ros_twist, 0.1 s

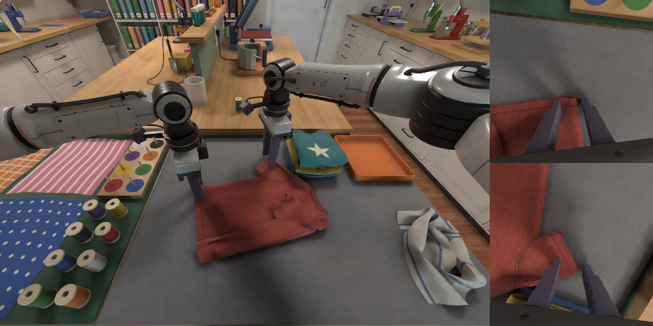R 585 -80 841, 0 0 -100, 97 25 0, 41. L 456 130 840, 0 0 -100, 97 25 0, 37. Base. Head 0 46. Camera 151 0 1257, 70 0 -72, 0 -100 0

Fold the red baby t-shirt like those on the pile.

right_twist: {linear: {x: -0.004, y: -0.004, z: -0.002}, angular: {x: 0.00, y: 0.00, z: 0.00}}
right_gripper: {position: 0.041}
left_twist: {linear: {x: 0.000, y: 0.000, z: 0.000}, angular: {x: 0.00, y: 0.00, z: 0.00}}
left_gripper: {position: 0.037}
cmd_vel: {linear: {x: 0.000, y: 0.000}, angular: {z: 0.00}}
head: {pan: 0.00, tilt: 0.00}
